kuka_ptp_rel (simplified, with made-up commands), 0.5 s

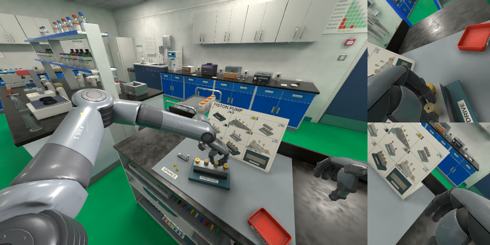R joints 51 103 -43 116 -95 59 -143, 515 -282 225, 0 0 -100, 100 0 0, 57, tips 17 10 124, 27 83 125, 6 84 125, -16 84 121. L joints 95 61 -98 109 106 -37 -10, 562 53 119, -2 7 -100, -36 93 8, 13, tips 16 -31 123, 25 -60 124, 6 -61 124, -14 -42 57. Torso joints 607. Base. Camera 132 36 585, 78 34 -52, 40 -92 0

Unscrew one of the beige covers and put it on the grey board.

R: PTP_REL {A1 0.00, A2 0.31, A3 0.08, A4 0.11, A5 0.27, A6 -0.08, A7 -0.09}
L: PTP_REL {A1 -3.62, A2 0.99, A3 -0.55, A4 9.87, A5 -43.44, A6 -11.94, A7 73.64}
L: GRIP(0.0)
SET_torso({t1 -0.9})
